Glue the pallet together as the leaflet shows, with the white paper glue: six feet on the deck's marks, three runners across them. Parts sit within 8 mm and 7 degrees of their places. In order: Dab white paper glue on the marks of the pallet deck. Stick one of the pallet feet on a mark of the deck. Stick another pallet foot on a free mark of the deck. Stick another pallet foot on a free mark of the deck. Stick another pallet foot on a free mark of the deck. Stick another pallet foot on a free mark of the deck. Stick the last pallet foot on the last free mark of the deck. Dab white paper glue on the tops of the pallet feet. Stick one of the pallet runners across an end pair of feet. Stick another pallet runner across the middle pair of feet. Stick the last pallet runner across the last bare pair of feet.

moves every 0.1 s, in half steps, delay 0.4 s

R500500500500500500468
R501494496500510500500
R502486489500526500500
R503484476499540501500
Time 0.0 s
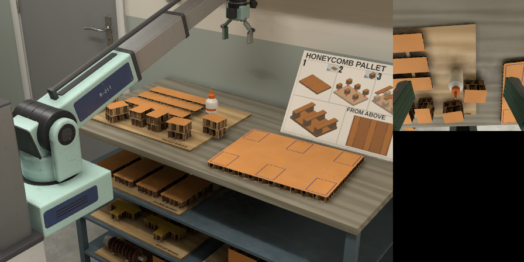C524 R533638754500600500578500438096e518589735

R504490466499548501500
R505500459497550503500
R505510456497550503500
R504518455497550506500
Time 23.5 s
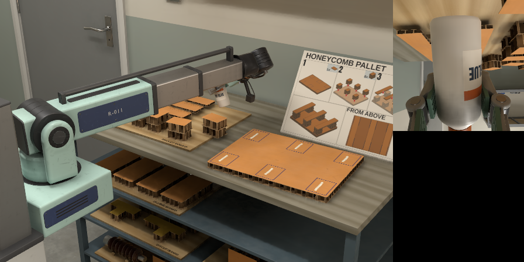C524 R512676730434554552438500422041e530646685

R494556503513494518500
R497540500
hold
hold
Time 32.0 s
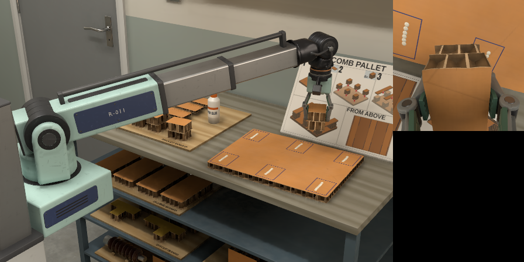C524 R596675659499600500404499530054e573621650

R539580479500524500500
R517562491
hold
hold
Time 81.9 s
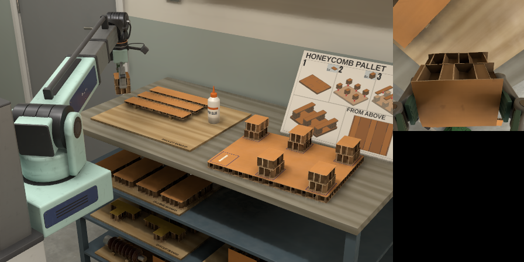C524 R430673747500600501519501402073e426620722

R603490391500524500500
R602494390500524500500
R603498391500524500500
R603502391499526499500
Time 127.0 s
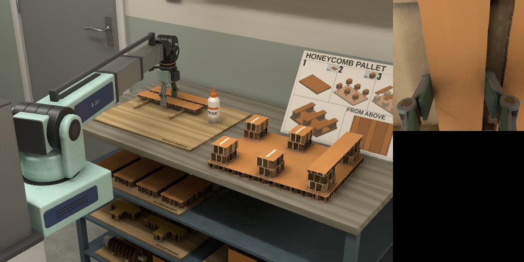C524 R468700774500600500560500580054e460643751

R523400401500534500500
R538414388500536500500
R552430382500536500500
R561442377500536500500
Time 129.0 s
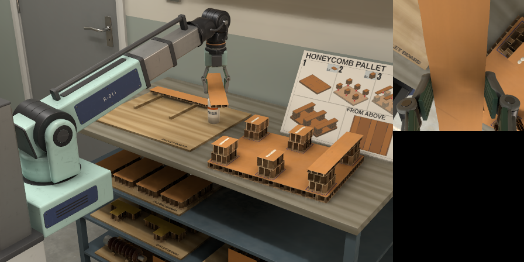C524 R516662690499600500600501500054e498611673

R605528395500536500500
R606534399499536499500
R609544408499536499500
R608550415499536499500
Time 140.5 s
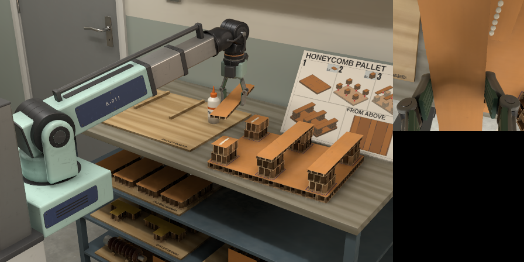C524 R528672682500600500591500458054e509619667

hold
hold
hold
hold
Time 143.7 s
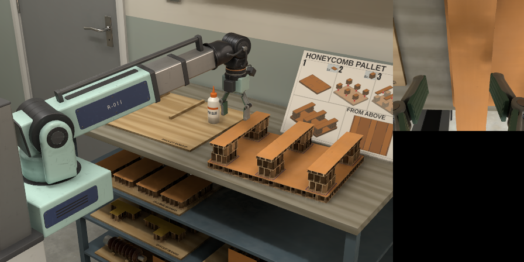C524 R524673675500600500583500444070e502619660

R411464514
R434476510
R459486506
hold
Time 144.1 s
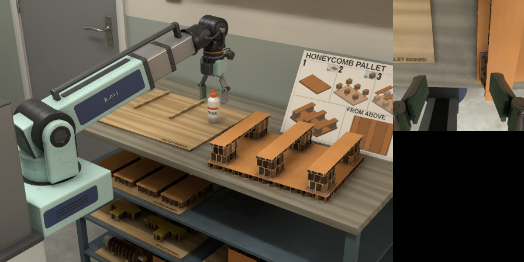C524 R506661678501600500583500444070e486610662

hold
hold
hold
hold
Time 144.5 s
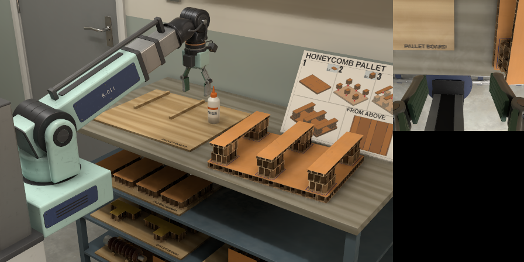C524 R495657679500600500583500444070e478608662

hold
hold
hold
hold
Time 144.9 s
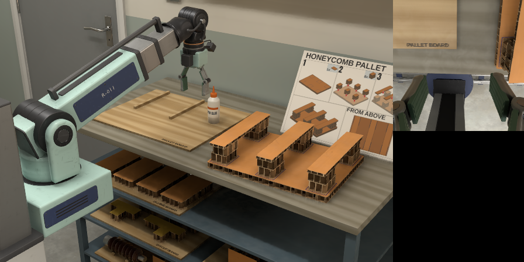C524 R495657679500600500583500444070e478608662

hold
hold
hold
hold
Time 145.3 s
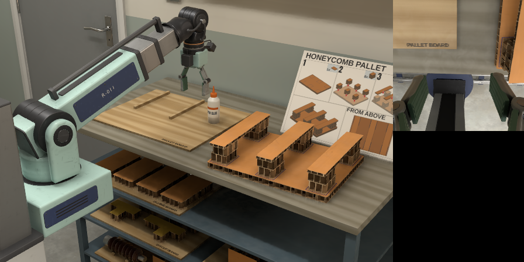C524 R495657679500600500583500444070e478608662

hold
hold
hold
hold
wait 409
done
